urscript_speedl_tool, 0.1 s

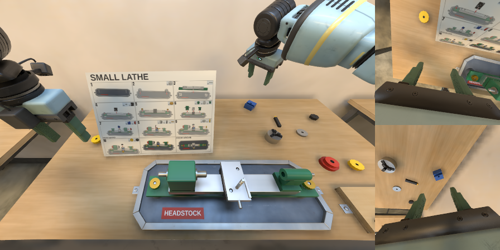R 287 238 492, 30 91 29, -60 -6 80, 62. L -297 249 199, 0 100 1, 100 0 1, 69. Base. Head 0 46. Camera 441, 0 72 69, 100 0 0

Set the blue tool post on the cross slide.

speedl(in_tool([-0.106, 0.029, 0.203, 0.02, -0.22, -0.25]), a=5) # right
rq_move(112) # right
speedl(in_tool([0.000, 0.000, 0.000, 0.00, 0.00, 0.00]), a=5) # left
rq_move(96) # left
set_base([0.000, 0.000, 0.00])
set_head([0.00, 0.00])
